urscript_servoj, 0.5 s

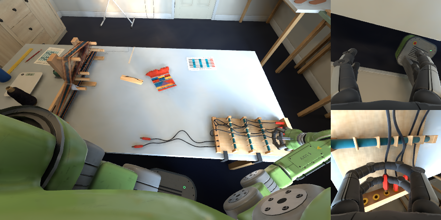R joints 48 4 32 72 159 118 86, 467 -510 768, 37 6 -93, 91 16 37, 0, tips 18 -6 131, 18 5 131, -18 11 130, -18 -13 131. L joints 87 -43 77 81 116 152 141, 94 498 821, 0 0 -100, 37 -93 0, 126, tips 18 74 147, 18 -74 147, -18 -74 147, -18 74 147. Torso joints 636. Base. Camera 97 15 1467, 50 12 -86, 23 -97 0
servoj([0.8403, 0.0657, 0.5625, 1.2642, 2.7705, 2.0617, 1.4971]) # right
rq_move(255) # right
set_thumb([0.018, -0.006, 0.131]) # right
set_index([0.018, 0.005, 0.131]) # right
set_middle([-0.018, 0.011, 0.130]) # right
set_ring([-0.018, -0.013, 0.131]) # right
servoj([1.5255, -0.7505, 1.3369, 1.4110, 2.0265, 2.6613, 2.4523]) # left
rq_move(0) # left
set_thumb([0.018, 0.074, 0.147]) # left
set_index([0.018, -0.074, 0.147]) # left
set_middle([-0.018, -0.074, 0.147]) # left
set_ring([-0.018, 0.074, 0.147]) # left
set_torso([0.636])
set_base([0.000, 0.000, 0.0000])

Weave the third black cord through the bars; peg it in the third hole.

servoj([0.8557, 0.1098, 0.5439, 1.2241, 2.7855, 2.0452, 1.4881]) # right
set_thumb([0.018, -0.001, 0.129]) # right
set_index([0.018, -0.005, 0.126]) # right
set_middle([-0.018, 0.005, 0.127]) # right
set_ring([-0.018, -0.007, 0.128]) # right
servoj([1.5253, -0.7516, 1.3372, 1.4120, 2.0263, 2.6614, 2.4523]) # left
